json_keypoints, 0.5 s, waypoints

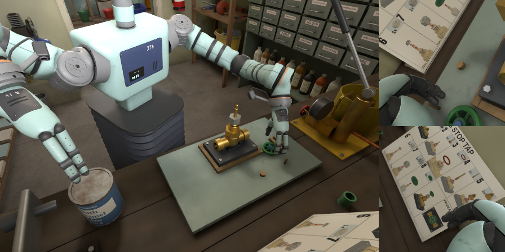R 393 -406 294, 0 0 -100, 100 0 0, 81, tips 13 -10 103, 18 89 104, 3 90 105. L 592 78 62, -1 0 -100, -71 71 0, 72, tips 13 3 104, 20 -81 105, 5 -82 105. Base. Camera 679 -439 533, -49 58 -66, 77 63 -2
{"right": {"points": [393.2, -406.7, 414.4, 342.6, -406.5, 294.5, 443.2, -406.5, 294.3], "thumb": [12.6, -10.3, 103.3], "index": [17.8, 89.0, 104.3], "middle": [3.4, 89.6, 105.3]}, "left": {"points": [592.3, 77.5, 181.7, 559.2, 110.1, 61.9, 624.1, 45.2, 61.5], "thumb": [12.7, 3.2, 104.1], "index": [20.3, -80.8, 105.0], "middle": [5.5, -81.5, 104.9]}, "base": [0.0, 0.0, 0.000]}

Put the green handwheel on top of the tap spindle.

{"right": {"points": [393.1, -406.7, 414.5, 342.6, -406.6, 294.6, 443.2, -406.6, 294.4]}, "left": {"points": [592.0, 77.0, 156.6, 559.3, 108.8, 36.5, 624.7, 44.4, 36.7], "thumb": [12.7, 3.1, 104.2], "index": [20.3, -81.0, 104.9], "middle": [5.5, -81.7, 104.9]}, "base": [0.0, 0.1, 0.000]}
